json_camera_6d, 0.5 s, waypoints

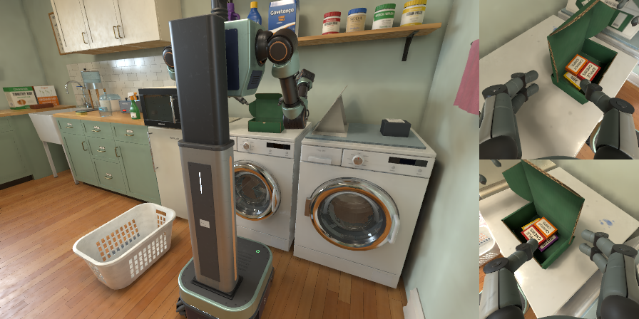R 286 -354 1383, -29 35 89, 90 -23 38, 66, tips 0 -42 145, 12 42 146, -12 40 146. L 35 -388 1494, 76 49 43, 25 38 -89, 64, tips 0 41 145, 12 -40 146, -12 -40 146. Base. Camera 1195, -3 -94 -35
{"right": {"position": [0.286, -0.354, 1.383], "rotation": [-0.338, -0.907, 0.253, 0.896, -0.229, 0.379], "gripper": 0.066, "thumb": [0.000, -0.042, 0.145], "index": [0.012, 0.042, 0.146], "middle": [-0.012, 0.040, 0.146]}, "left": {"position": [0.035, -0.388, 1.494], "rotation": [0.598, -0.783, -0.170, 0.250, 0.383, -0.889], "gripper": 0.064, "thumb": [0.000, 0.041, 0.145], "index": [0.012, -0.040, 0.146], "middle": [-0.012, -0.040, 0.146]}, "base": [0.000, 0.000, 0.000]}

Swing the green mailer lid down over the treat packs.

{"right": {"position": [0.289, -0.356, 1.375], "rotation": [-0.337, -0.907, 0.254, 0.897, -0.226, 0.381], "gripper": 0.066, "thumb": [0.000, -0.042, 0.145], "index": [0.012, 0.042, 0.146], "middle": [-0.012, 0.041, 0.146]}, "left": {"position": [0.029, -0.392, 1.492], "rotation": [0.599, -0.783, -0.167, 0.249, 0.380, -0.891], "gripper": 0.066, "thumb": [0.000, 0.042, 0.145], "index": [0.012, -0.041, 0.146], "middle": [-0.012, -0.041, 0.146]}, "base": [0.000, 0.000, 0.000]}
